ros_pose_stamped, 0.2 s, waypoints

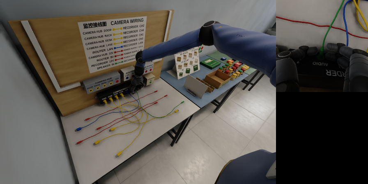R 889 -408 58, 12 -1 -99, 6 100 0, 21, tips 0 -23 159, 15 21 160, -15 21 160. Base. Camera 288 185 822, 51 -53 -68, -68 -73 6
pose: {position: {x: 0.8891, y: -0.4079, z: 0.0581}, orientation: {x: 0.028, y: 0.998, z: -0.002, w: 0.061}}
gripper: {position: 0.0213}
thumb: {thumb_x: 0.0000, thumb_y: -0.0231, thumb_z: 0.1593}
index: {index_x: 0.0152, index_y: 0.0208, index_z: 0.1599}
middle: {middle_x: -0.0152, middle_y: 0.0207, middle_z: 0.1597}
base: {forward: 0.0000, left: 0.0000, turn_left: 0.000}

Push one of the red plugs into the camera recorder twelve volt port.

pose: {position: {x: 0.8894, y: -0.4078, z: 0.0577}, orientation: {x: 0.026, y: 0.998, z: -0.002, w: 0.060}}
gripper: {position: 0.0249}
thumb: {thumb_x: 0.0000, thumb_y: -0.0242, thumb_z: 0.1590}
index: {index_x: 0.0152, index_y: 0.0227, index_z: 0.1600}
middle: {middle_x: -0.0152, middle_y: 0.0235, middle_z: 0.1604}
base: {forward: -0.0001, left: 0.0002, turn_left: 0.000}
